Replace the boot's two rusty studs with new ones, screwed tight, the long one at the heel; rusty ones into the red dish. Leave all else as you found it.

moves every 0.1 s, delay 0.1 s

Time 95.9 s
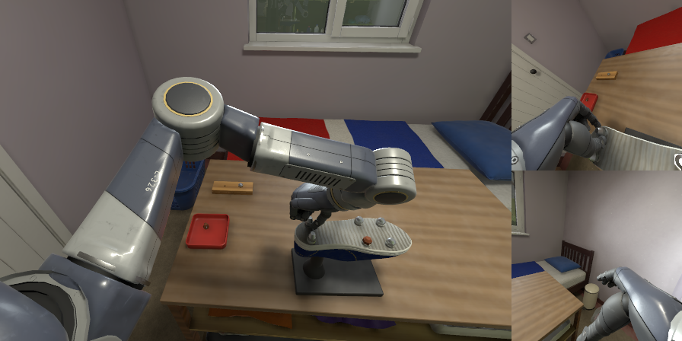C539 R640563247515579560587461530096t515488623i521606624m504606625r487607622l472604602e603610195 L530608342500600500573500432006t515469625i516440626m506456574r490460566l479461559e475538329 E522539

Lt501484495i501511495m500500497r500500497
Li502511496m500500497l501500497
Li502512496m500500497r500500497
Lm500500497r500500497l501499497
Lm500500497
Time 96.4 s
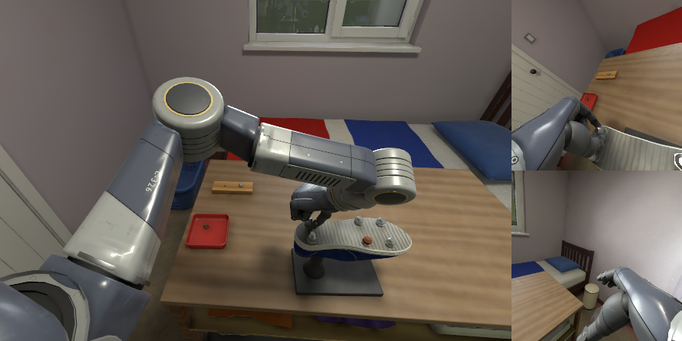C539 R640564247515579560587461530096t515488623i521606624m504606625r487607622l472604602e602610195 L530608341500600500573500432003t515467624i516440625m507456570r490460562l479461556e475539329 E522539

Lm500500497r500500497l500500498
Lm500500497l500500498
L499500500500512500500m500500497r500499497l500500498
L499500500500533500500e478489502
L498499501500547499500m500500497l500499498
L498500500500551499500r499499499e455497506
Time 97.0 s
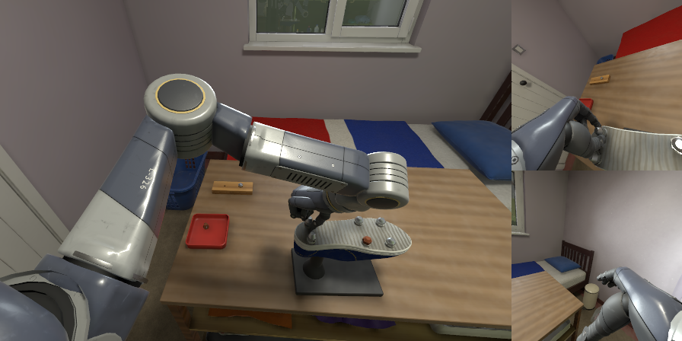C539 R640564247515579560587461530096t515488623i521606624m504606625r487607622l472604602e602610195 L530608342499600500555500417003t514467624i516440625m507456566r491459558l479460553e471536330 E522539

L499500500500552500500
L499500500500553500500
L499500500500551499500m500499499r500499499l500499500
L499499499500549499500e449510496
L499499499500546499500
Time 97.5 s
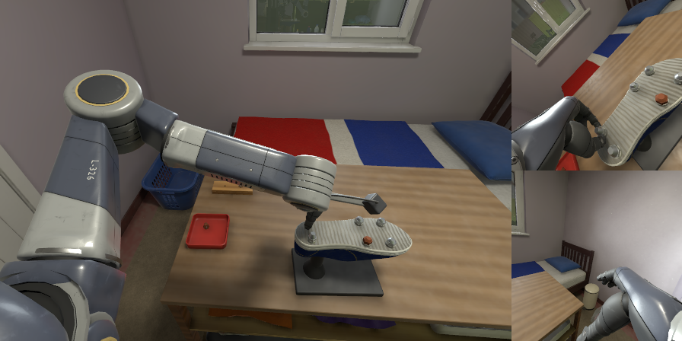C539 R641563247515579560587461530096t515488623i521606624m504606625r487607622l472604602e603610195 L530608342499600500462500408004t515467624i516440625m507456563r490458557l478459551e444537331 E522539

L499500499499542499500e468514495
L499500499499538499500
L499499499500536499500
L499499499500536499500
L500499499499536500500e497546505
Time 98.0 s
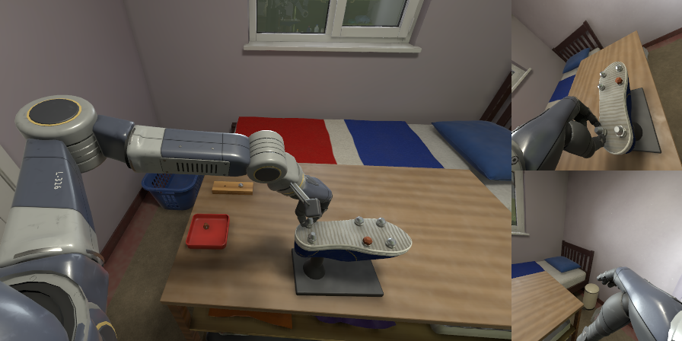C539 R641564247515579560587461530096t515488623i521606624m504606625r487607622l472604602e603610195 L530608342500600501405500468004t515466624i516440625m507455563r490457556l478458551e427550329 E522539

L500499499499539500500e511563507
L499499499500545500500e523558507
L499500499500550500500
L499500498500552500500
L499499498500542500500t500493498i501508498e536499507
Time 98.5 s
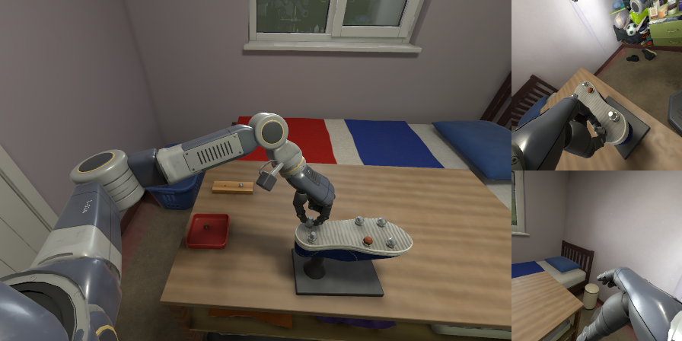C539 R641563247515579560587461530096t515488623i521606624m504606625r487607622l472604602e603609195 L531608342500600500412500548004t515466624i516440625m507455563r490458556l478458551e440572333 E522539

L498499498500522500500t500499500i500501500
L498500499501506500500t500501500i500498500
Lt501502500i500497500
L498500499500488500500t501503500i500496500
L499500500500468501500t501504500i500495500m500500502r500501502l500501501e472499495
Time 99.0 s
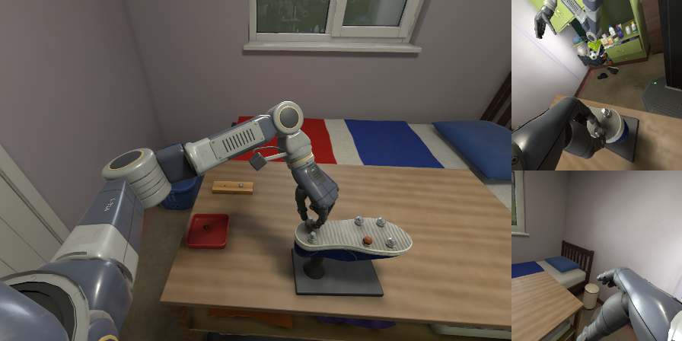C539 R641563246515579560587461530096t515488623i521606624m504606625r487607622l472604602e603610195 L531608341500600500430500571007t514468624i515438626m507455563r490458556l478458551e445571334 E522539

L498500501501454501500m500501505
L498499500501451500500t500503500m500503506r500502506l501502505
L499498499500453499500m499502508r500501504l501501504e472483493
L499499499500456499500m499500506
Re500500500 L499500499500458499500r500500502l500500502e493482498
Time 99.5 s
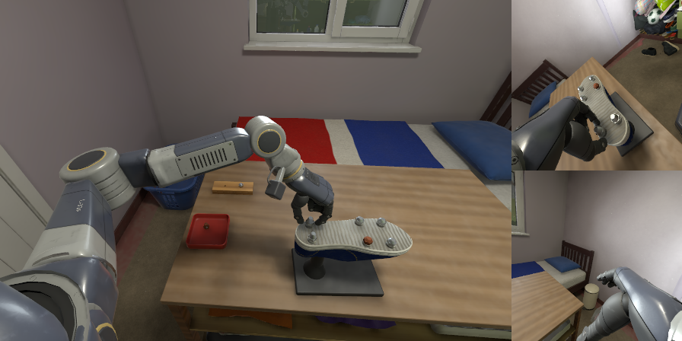C539 R641563247515579560587461530096t515488623i521606624m504606625r487607622l472604602e603610195 L531608342499600500400499502013t515473624i515433626m507458569r490460561l479460555e429567331 E522539

L500499499500459499500r500500502
L499499500500459500500m500500502r500500502l500500502
L499499500500458500500r500500502l500500502
L499499499500455499500r500500502
L499500499500451500500r500500502e542489510
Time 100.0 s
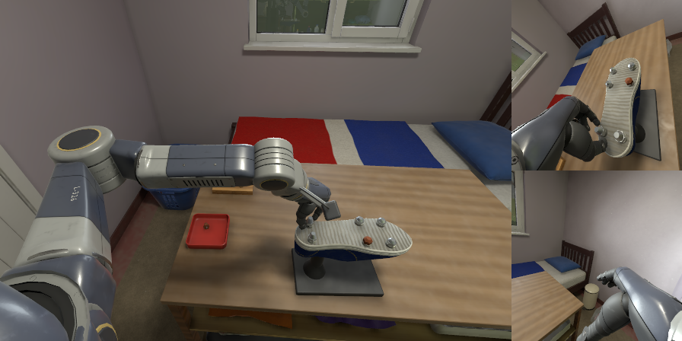C539 R641563247515579560587461530096t515488623i521606624m504606625r487607622l472604602e603610195 L530608342499600500428500431013t515473624i516433626m506457574r490459564l478460558e432557332 E522539

L499500500500448500500l501500501
L500499500500447500500e555496505
L499500499500447501500e557488499
L499500498500446501500e554472493
L499499498500446501500e550464487
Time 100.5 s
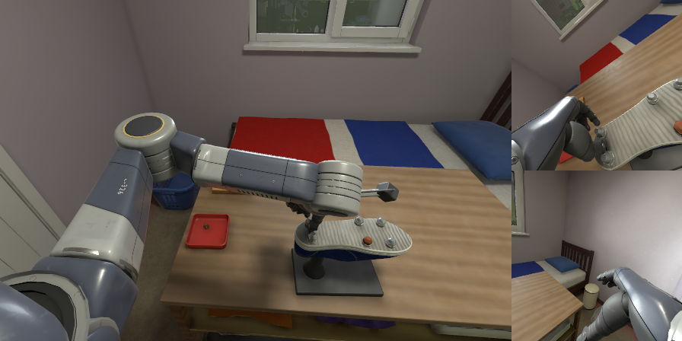C539 R641563247515579560587461530096t515488623i521606624m504606625r487607622l472604602e603610195 L530608342500600500515500401013t515473624i516433626m506457574r490459566l479460559e458552335 E522539

L498499499500448500500t500498500i499503500e544466483
L499499499500465500500t500495500i500505500e528479487
L499498500500486500500i500506500
L498499500t500496500i501506500
L498500499499501500500t500496500i501506500
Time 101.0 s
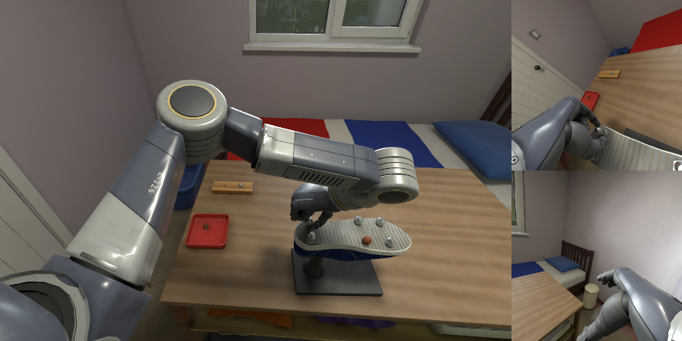C539 R640564247515579560587461530096t515488623i521606624m504606625r487607622l472604602e602610195 L530608342499600501577501436008t515470624i515437626m506457574r490459566l479460559e476539329 E522539

Lt500501500i501506500
L499500499500503500500t500498499i500503499
L499500500500519499500t500493498i500507497m500500499r500500499l500500499
L499500500500540499500t501487497i501511496m500500497r500500497l500500497e473487503
L498499500500551499500t501486496i502513495
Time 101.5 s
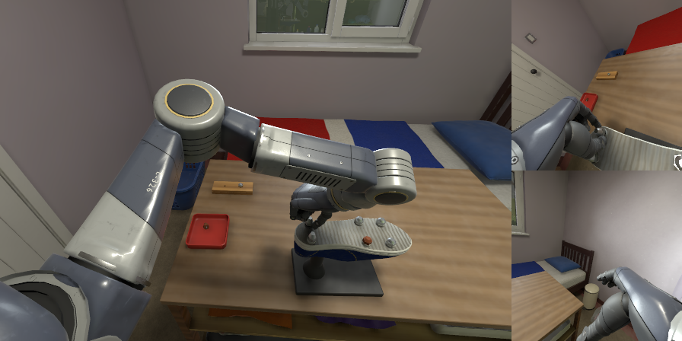C539 R640564247515579560587461530096t515488623i521606624m504606625r487607622l472604602e602610195 L530608342500600500568500427005t515469624i516441626m506457574r490459566l479460559e474539330 E522539

L498499499500553500500m500500497r500500497e455498506
L499500499500553500500i502513495m500500497r500500497l501499498
L499499500500552499500t500487496m500500497l501499498
L499499499500551499500m500500497r500500497l500499498
L499499499500550500500e451510495
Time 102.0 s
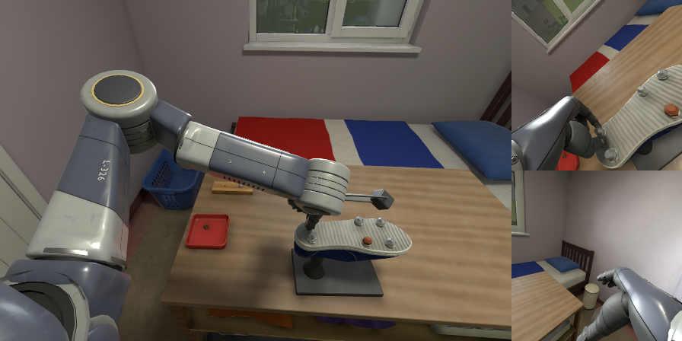C539 R640564247515579560587461530096t515488623i521606624m504606625r487607622l472604602e602610195 L530609342499600500477500403004t516467624i516441625m506456570r490460561l479460555e449537332 E522539

L499499499500545500500m500500497r500499497l500500498
L499499499499540499500e469514495
L499499500499537499500t499488496m500500497r500499498l500499498
L499499500500536499500
L499499500500535499500i503514495m500500497r499499498l500499498
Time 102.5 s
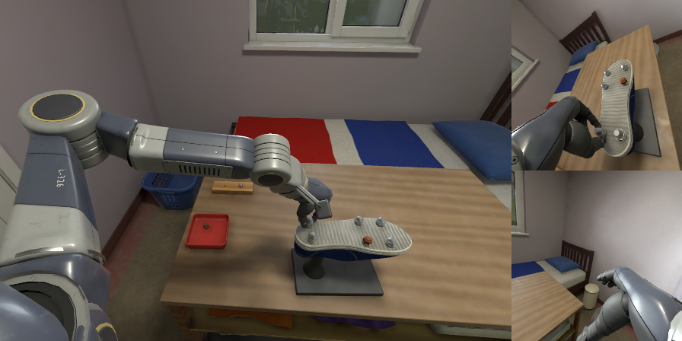C539 R641563247515579560587461530096t515488623i521606624m504606625r487607622l472604602e603610195 L530608342499600500413499452003t516467624i516441625m506456566r490459558l479459553e430544329 E522539

L499499500499536499500e499549505
L499499500500540500500e511565506
L499499500500545500500m500499499r500499499e524554506
L499500500500549500500
L499499499500552500500
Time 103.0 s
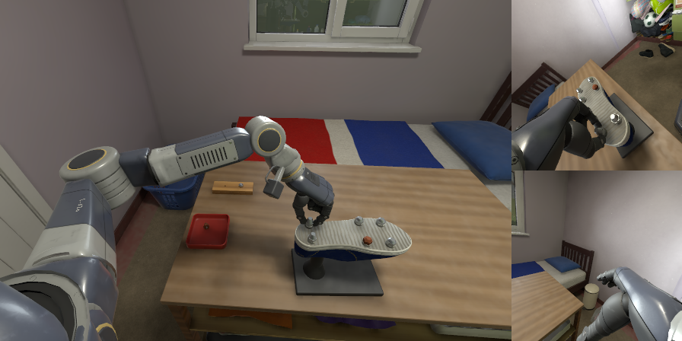C539 R641563247515579560587461530096t515488623i521606624m504606625r487607622l472604602e603610195 L531608342500600500403500523003t515467624i517441626m506456563r490458556l478458551e432570332 E522539

L499499499501541500500t500494499i500507498e535497507
L499499499501519500500t501500500i500500501m500501500r500501500
Lt500501500i500498500
Lt500502500i500497500
L499500500500487500500t500503499i500496499
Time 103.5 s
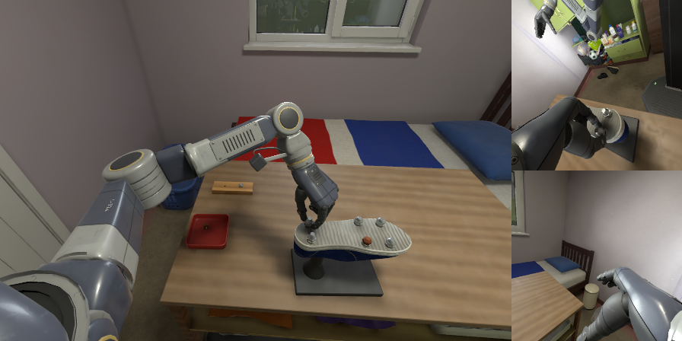C539 R641564247515579560587461530096t515488623i521606624m504606625r487607622l472604602e602610195 L530608341500600500430500571006t515469624i517439626m506456563r490458556l478458551e445571334 E522539

L499500500500466500500t500504500i500495500m500500502r500501502l500501501e471500495
L498500500500453500500i499496500m500501506r500501504l500501503
L497499499500452500500m500499507r500501507l501502506
L498499499500454499500i499499500m500499507e473483493
L499499499500457499500m500500505l500501502
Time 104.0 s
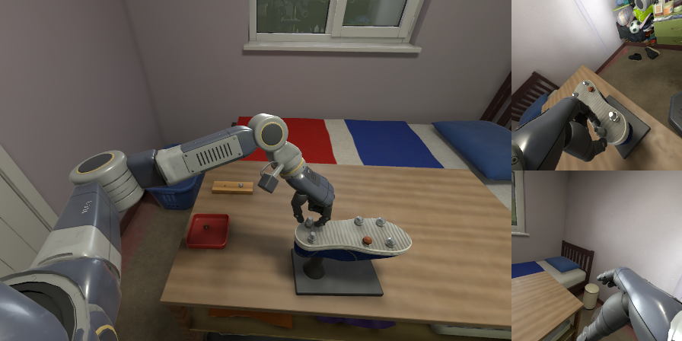C539 R641563247515579560587461530096t515488623i521606624m504606625r487607622l472604602e603610195 L530608342499600500400499510013t515473624i516433626m506456569r490460561l479460555e429567331 E522539

L500499499500459500500i499500500m500501504r500500502l500500502e494483499
L500500499500459500500m500500502r500500502
L499500500500459500500m500500502r500500502
L499499500500458500500r500500502l500500502
L499499499500454500500e534485509
